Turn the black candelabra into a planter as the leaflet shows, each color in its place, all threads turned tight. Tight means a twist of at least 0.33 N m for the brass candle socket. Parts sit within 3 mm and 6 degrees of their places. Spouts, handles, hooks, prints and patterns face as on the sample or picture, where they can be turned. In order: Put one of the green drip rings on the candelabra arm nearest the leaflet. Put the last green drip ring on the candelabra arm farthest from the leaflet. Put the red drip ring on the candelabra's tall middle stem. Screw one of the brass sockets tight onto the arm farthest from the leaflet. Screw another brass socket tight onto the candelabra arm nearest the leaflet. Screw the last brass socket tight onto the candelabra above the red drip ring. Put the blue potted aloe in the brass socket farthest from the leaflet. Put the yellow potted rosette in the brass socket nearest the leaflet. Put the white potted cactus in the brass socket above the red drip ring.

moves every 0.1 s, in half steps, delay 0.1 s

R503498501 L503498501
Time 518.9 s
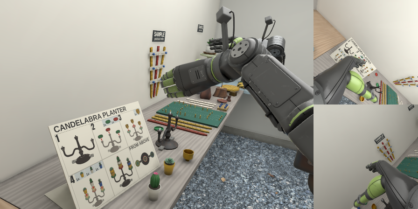C517 R563505509404524484481487597096t515488623i521606624m504606625r487607622l472604602e647558525 L520524413504524597593464505096t515512623i521394624m504394625r487393622l472396602e558530298

R503492501 L503492501
R503478501e500482500 L503478501e500482500
R503462501e502464499 L503462501e502462499
R503450501e500452500 L503450501e502450499
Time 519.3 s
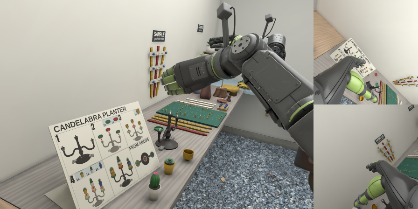C517 R563502509404524484481487597096t515488623i521606624m504606625r487607622l472604602e647556525 L520521413505524597593464505096t515512623i521394624m504394625r487393622l472396602e557529298

R503450501e498452501 L503448501e498456501
R503452501e498454501 L502450499e496460502
R502462499e502462499 L502462499e504458498
R504480498e506480499 L503480501e507468497
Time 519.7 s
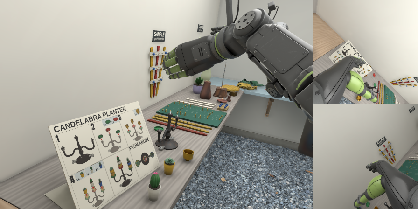C517 R563492509404524484481487597096t515488623i521606624m504606625r487607622l472604602e646546525 L520510413504524597593464505096t515512623i521394624m504394625r487393622l472396602e557520298

R504494500
L504498500
hold
hold
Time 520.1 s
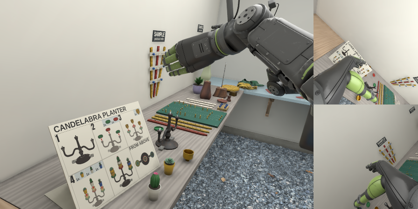C517 R563491509404524484481487597096t515488623i521606624m504606625r487607622l472604602e647543525 L520509413504524597593464505096t515512623i521394624m504394625r487393622l472396602e558515298

hold
E490501
E472502
E457504
E458504
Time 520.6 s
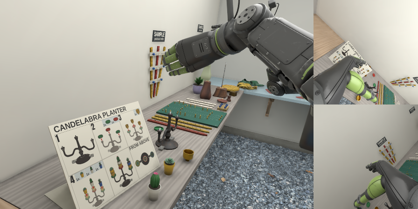C517 R563491509404524484481487597096t515488623i521606624m504606625r487607622l472604602e647543525 L520509413504524597593464505096t515512623i521394624m504394625r487393622l472396602e558515298

hold
hold
hold
hold
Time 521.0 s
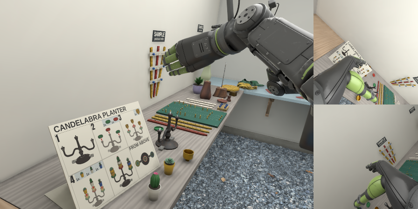C517 R563491509404524484481487597096t515488623i521606624m504606625r487607622l472604602e647543525 L520509413504524597593464505096t515512623i521394624m504394625r487393622l472396602e558515298

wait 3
Lm500501500
Li498500500m500515500r500508501l500501501
Li496500500m500547485r500538496l502520507
Li495500500m501555465r502563471l505552498
Lm502543453r502555450l507563471
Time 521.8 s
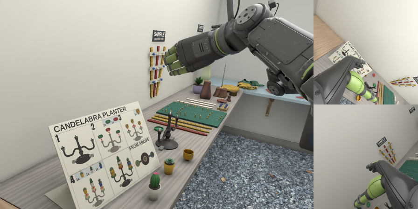C517 R563491509404524484481487597096t515488623i521606624m504606625r487607622l472604602e647543525 L520509413505524597593464505093t515512623i519394624m504413624r487406623l472400605e558515298

Li498500500m502519463r503528451l505543452
Ll502514460
Ll500500481
Lr500499497
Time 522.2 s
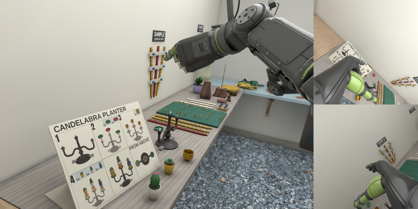C517 R563491509404524484481487597096t515488623i521606624m504606625r487607622l472604602e647543525 L520509413505524597593464505071t515512623i516395624m506456576r490460570l478462565e558515298

Lr500500498l501500498
L506496505503502498500
L511492512508504491500
L519488519514506485500e494494505
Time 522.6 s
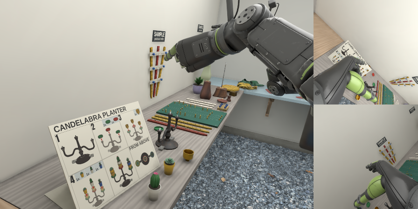C517 R563491509404524484481487597096t515488623i521606624m504606625r487607622l472604602e647543525 L520509414506522597593462503071t515512623i516395624m506457574r490460566l479461560e558515298

L525482527519508479500e491492504
L532478534526510471500e488492507
L534472537531512465500e484494512
L538464539535514457500e483492510
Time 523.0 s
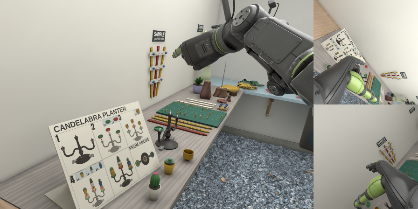C517 R563491509404524485481487597096t515488623i521606624m504606625r487607622l472604602e647543525 L526505420514505599584446490071t515512623i516395624m506457574r490460566l479461559e555514299

L540458540540516446500e478494514
L540450538543518436500e475498516
L535444534547520428500e475500516
L528438529550520419500e474500519
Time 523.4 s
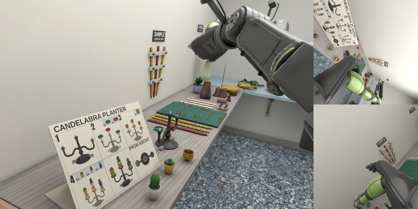C517 R563491509404524485481487597096t515488623i521606624m504606625r487607622l472604602e647543525 L534494428520468593552423462071t515512623i516395624m506457574r490460566l479461559e551513303

L515434521551520411500e472504523
L502432513552520402500e471512521
L485434503555520395500e471516521
L465442493556522390500e474524522
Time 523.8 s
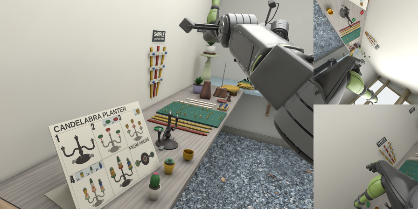C517 R563491509404524484481487597096t515488623i521606624m504606625r487607622l472604602e647543525 L534479431493430571490430429071t515512623i516395624m506457574r490460566l479461559e545514307

L445452483558522386500e475530521
L422466475560520382500e477532519
L406486467563518379500e482528516
L396510457566516377500e492514506
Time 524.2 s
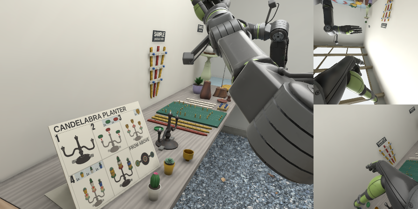C517 R563491509404524485481487597096t515488623i521606624m504606625r487607622l472604602e647543525 L518470426439435545442498418071t515512623i516395624m506457574r490460566l479461559e540519311

L389534447570512379500e507488492
Re503498500 L386558440572506382500e494566512
L390582432573498387500e492594516
L377622409586490370500e503604508
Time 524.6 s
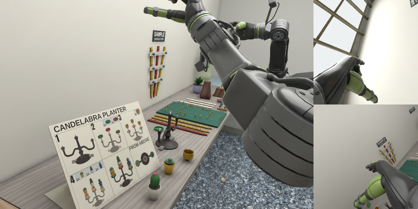C517 R563490509404524485481487597096t515488623i521606624m504606625r487607622l472604602e647543525 L497478418408480533463570439071t515512623i516394624m506457574r490460566l479461559e539521312

L373652387594480361500e520584493
L404662389589472378500e525560489
L447646405572466405500e523536491
L475634412560460419500e522522489
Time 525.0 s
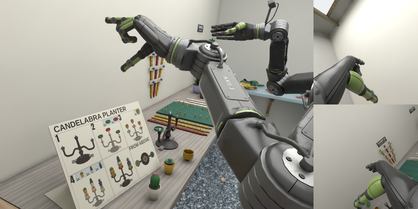C517 R563491509404524484481487597096t515488623i521606624m504606625r487607622l472604602e647543525 L474511397416545529546589495071t515512623i516394624m506457574r490460566l479461559e541539312

L492628414553456427500e524518485
L507620418549454435500e525516484
L519610421542452442500e524510485
L527596425532454449500e522506486
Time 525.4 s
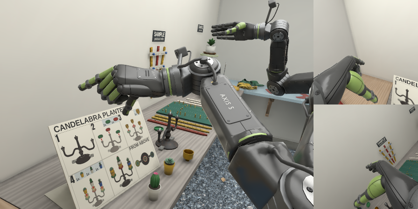C517 R563491509404524484481487597096t515488623i521606624m504606625r487607622l472604602e647543525 L473540378439573530577546544071t515512623i516394624m506457574r490460566l479461559e547545309

L533582434525456457500e519502486
L536568441520460463500e518500487
L537554448515464469500e516498488
L534540458509470476500e513498491
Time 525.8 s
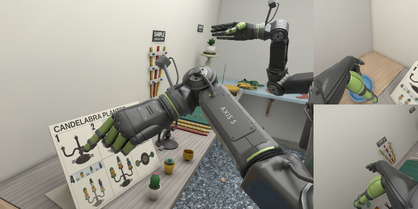C517 R563491509404524484481487597096t515488623i521606624m504606625r487607622l472604602e647543525 L480558364455584528568512572071t515512623i516394624m506457574r490460566l479461559e553547306

L528530470507478482500e511500495
L520520480505484486500e506502495
L513508488e503500498
L506500495500496497500
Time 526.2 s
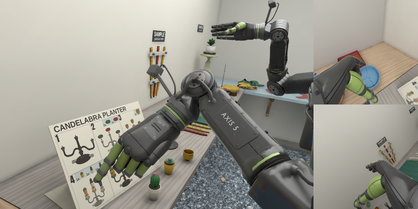C517 R563491509404524484481487597096t515488623i521606624m504606625r487607622l472604602e647543525 L485565357461588527557500582071t515512623i516394624m506457574r490460566l479461559e556548304

hold
hold
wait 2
L506496501
L506494501
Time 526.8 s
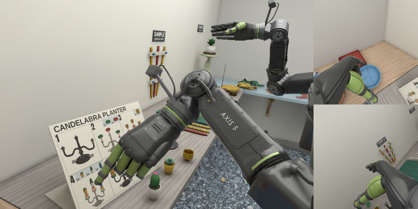C517 R563491509404524484481487597096t515488623i521606624m504606625r487607622l472604602e647543525 L486565357462589526556499583071t515512623i516394624m506457574r490460566l479461559e555547304

hold
hold
hold
B501499500
B505494500
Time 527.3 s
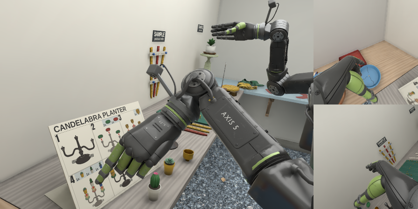C517 R563491509404524484481487597096t515488623i521606624m504606625r487607622l472604602e647543525 L486565357462589526556500583071t515512623i516394624m506457574r490460566l479461559e555548304

B511487500
B517480500
B523473500
B529467500
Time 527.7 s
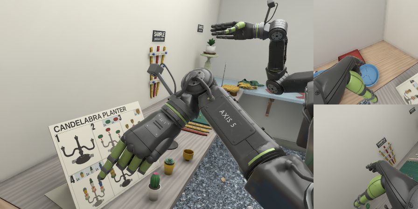C517 R563490514404524485481487597096t515488623i521606624m504606625r487607622l472604602e648543531 L486565362462588527556499583071t515512623i516394624m506457574r490460566l479461559e555547311

B533461500
B537457500
B540453500
B543450500
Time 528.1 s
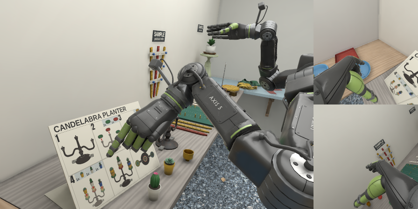C517 R563491537404524485481487597096t515488623i521606624m504606625r487607622l472604602e648543553 L486565384462589526556500583071t515512623i516394624m506457574r490460566l479461559e555547332

B544448500
B545447500
B545447500
B545448500
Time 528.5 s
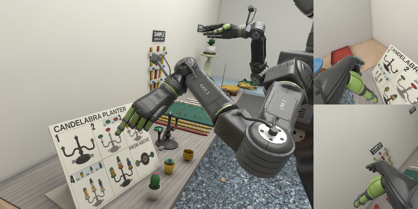C517 R563491566404524485481487597096t515488623i521606624m504606625r487607622l472604602e648543582 L486565414462589526556500583071t515512623i516394624m506457574r490460566l479461559e556547361

B543450500
B541452500
B538456500
B534461500
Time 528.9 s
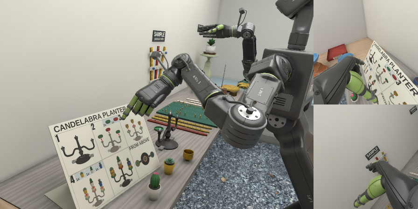C517 R563491595404524484481487597096t515488623i521606624m504606625r487607622l472604602e647543610 L486565443462589526556500583071t515512623i516394624m506457574r490460566l479461559e556548390

B529466500
B524472500
B518479500
B512486500
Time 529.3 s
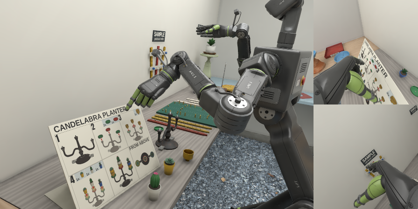C517 R564491615404524484481487597096t515488623i521606624m504606625r487607622l472604602e647543631 L487564463462589526556500583071t515512623i516394624m506457574r490460566l479461559e556548410

B506493500
hold
hold
hold
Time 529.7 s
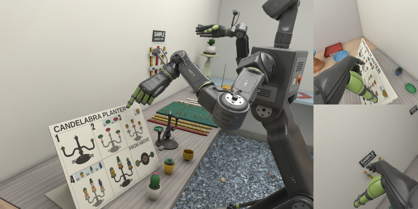C517 R564491620404524484481487597096t515488623i521606624m504606625r487607622l472604602e647543636 L487564468462589526556500583071t515512623i516394624m506457574r490460566l479461559e556548415

Le497518510
L502496503e499540518
Le501548524
Le500550527
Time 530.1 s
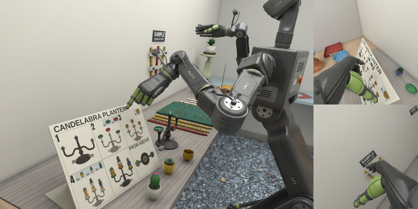C517 R563491619404524484481487597096t515488623i521606624m504606625r487607622l472604602e647543635 L486565467462589526556499583071t515512623i516394624m506457574r490460566l479461559e556552416

L503498498e500550530
Le500550534
Le498548538
L503496500t500499500i500501500e498548541
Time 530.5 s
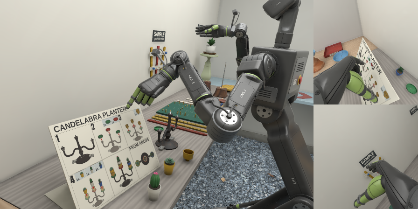C517 R563491619404524484481487597096t515488623i521606624m504606625r487607622l472604602e647543635 L486565467462589526556499583071t515512623i516394624m506457574r490460566l479461559e556562423

L498488507t500488501i500511501e484526536
L487472519t500489501e465480510
L471460538t500492501i500508501e441432494
L458454561t500494500i500506500e424396494
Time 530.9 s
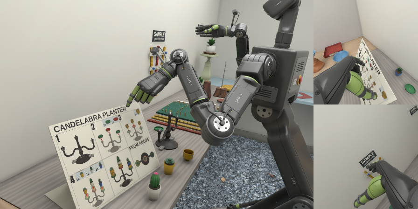C517 R563491620404524484481487597096t515488623i521606624m504606625r487607622l472604602e647543635 L485562470462589526556499583057t515503624i516404625m506457574r490460566l479461559e552566429

L449464569500498500500t500494501i500507501e424398508
L449482569t500484501i500517501m500500497r500500498l500499498e437430529
L451498568501498502500t500493500i500507500m500500499r500500499l500499500e447478553
L450512577t500502499i500496499m500500501r500500501l500500501e452516580
